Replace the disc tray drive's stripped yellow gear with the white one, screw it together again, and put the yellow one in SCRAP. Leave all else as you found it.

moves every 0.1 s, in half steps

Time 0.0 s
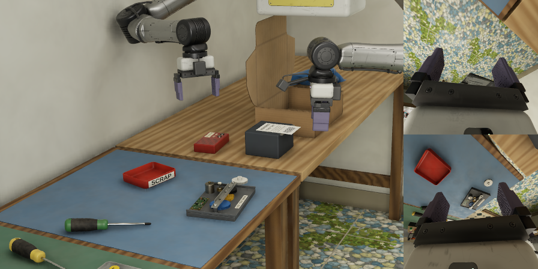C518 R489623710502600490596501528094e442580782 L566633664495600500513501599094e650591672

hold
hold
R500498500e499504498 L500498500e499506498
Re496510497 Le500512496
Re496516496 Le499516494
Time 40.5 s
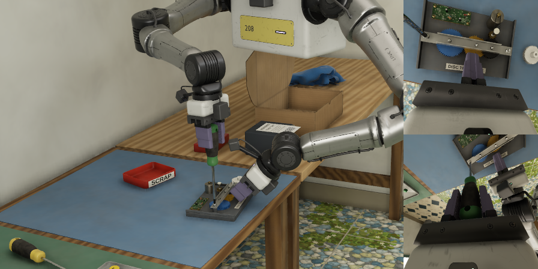C518 R496630627504600497557500582033e460574702 L510670642433570525535500594000e618612620

R500504500501384502500
R501504502501384502500
R499504503500384500500 L503512501
R499504503500384500500
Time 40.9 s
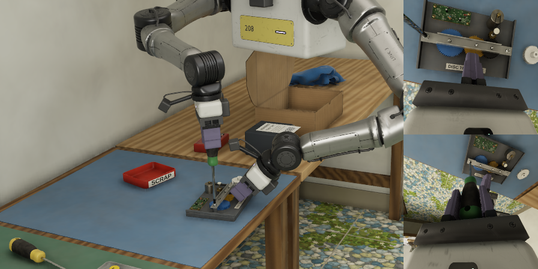C518 R496630627505600501478500597033e462573700 L510670642433570525535500594000e618612620

R498504501500384500500
R500504500500386500500
R501504502498386501500
R501504502498384501500
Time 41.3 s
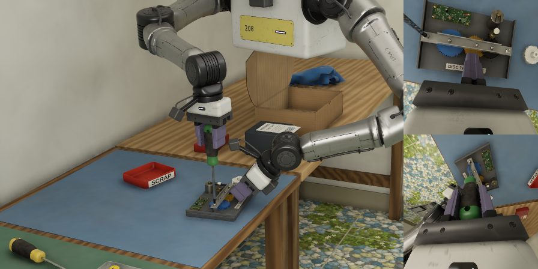C518 R497630627502600504413500549033e464572699 L510670642433570525535500594000e618612620

R500504500498392501500
R500498500500432500500
R500490500500480500500
R500490500500540500500
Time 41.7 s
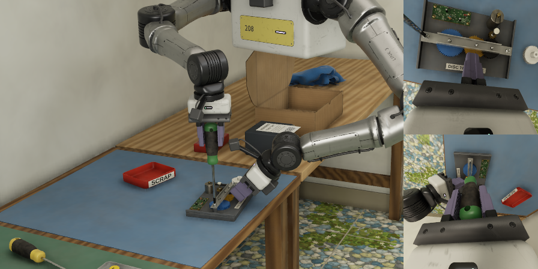C518 R497629626501600505401500516033e464571699 L510670642433570525535500594000e618612620

R498494501500588500500 L501512502499500498500
R499500503500610500500
R501500502500614500500
R501500502500614500500e492512506
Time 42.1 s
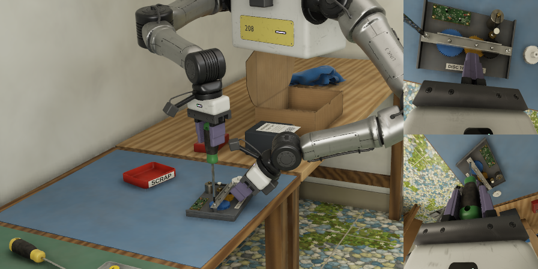C518 R497628627504600503441500581033e463571700 L510670642433570525535500594000e618612620

R500500500500614500500
R498500501500614500500
R498500501500614500500
R501500502500614500500
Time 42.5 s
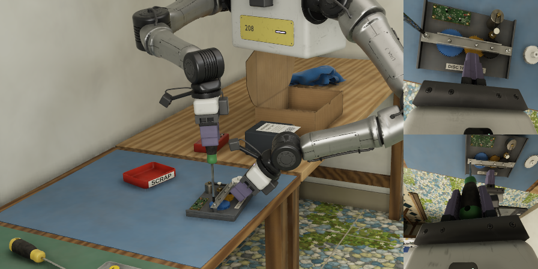C518 R496628627504600499520500598033e461573701 L510670642433570525535500594000e618612620

R503500501500614500500
R500500500500614500500
R500500500500614500500
R501500502500616500500
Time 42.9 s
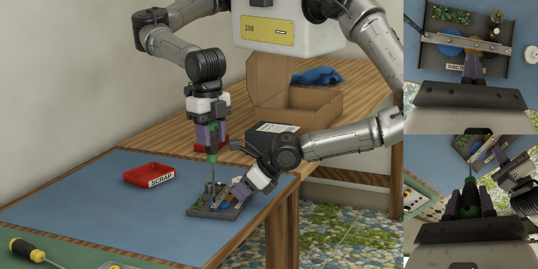C518 R497628626502600496586500552033e460573702 L510670642433570525535500594000e618612620

R501500502500614500500
R498500501500614500500
R498500501500614500500
R501500502500614500500
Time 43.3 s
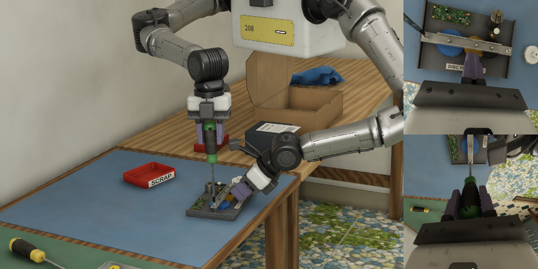C518 R496628627499600496596500471033e461574702 L510670642433570525535500594000e618612620

R501500502500614500500
R500500500500614500500
R500500500500616500500
R501500502500614500500
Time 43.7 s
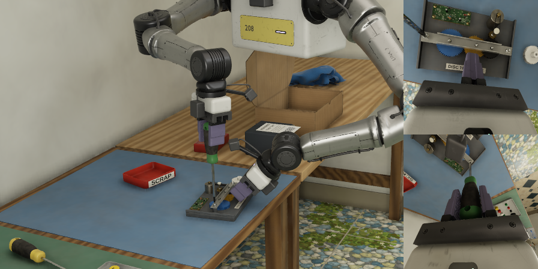C518 R497628627496600498543500410033e462575701 L510670642433570525535500594000e618612620

R500500500500614500500
R498500501500614500500
R500500500500608500500e510516497
R501500502500568500500
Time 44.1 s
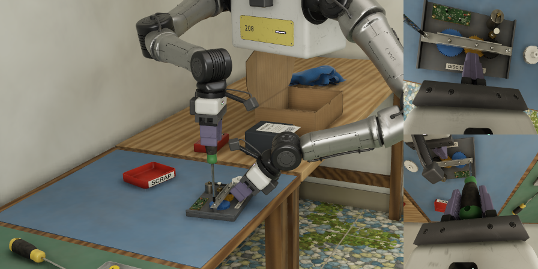C518 R496628626496600501467500406033e464577700 L510670642433570525535500594000e618612620

R501500502500526500500
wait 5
R501500502
hold
hold
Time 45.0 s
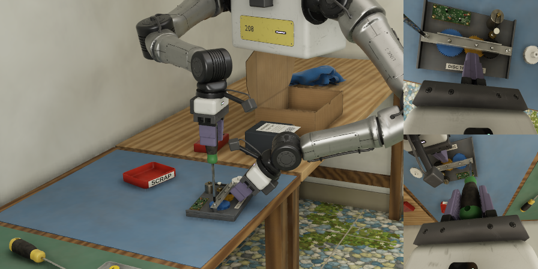C518 R497628627496600501463500407033e464578700 L510670642433570525535500594000e618612620

hold
R501508502
R501516502500492500500
R501514502500454500500
R501508502500412500500
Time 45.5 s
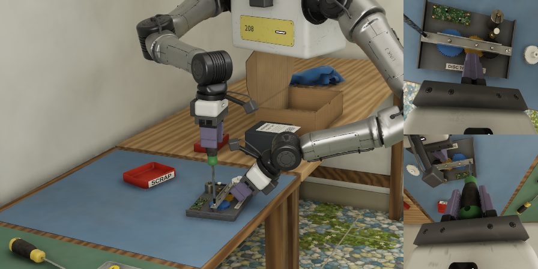C518 R497630627495600501475500403033e464578700 L510670642433570525535500594000e618612620

R499508503500390500500
R499506503502386499500
R499506503502386499500
R501506502500384500500
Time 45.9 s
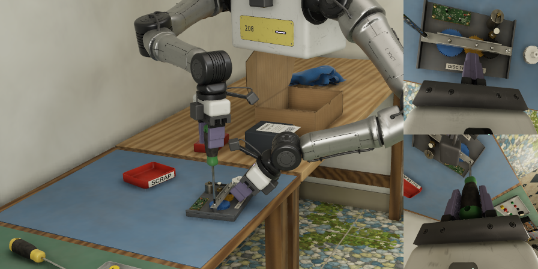C518 R496630627496600497553500415033e462576701 L510670642433570525535500594000e618612620

R501506502500384500500
R501506502500386500500
R499506503500384500500
R499506503500384500500
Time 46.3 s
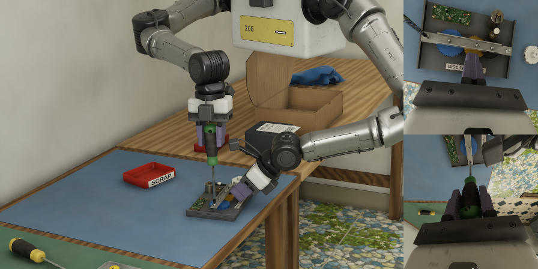C518 R497630627499600495598500482033e461574702 L510670642433570525535500594000e618612620

R499506503500384500500
R501506502500386500500
R501506502500386500500
R501506502500384500500
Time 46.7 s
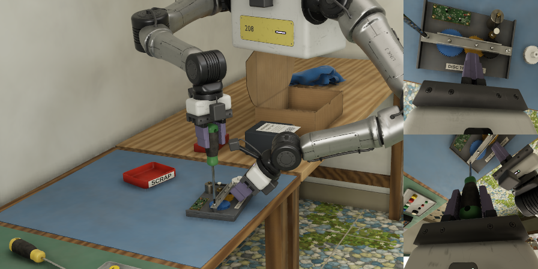C518 R497630627503600496580500560033e460573702 L510670642433570525535500594000e618612620

R499506503500384500500
R499506503500384500500
R499506503500384500500
R501506502501384502500
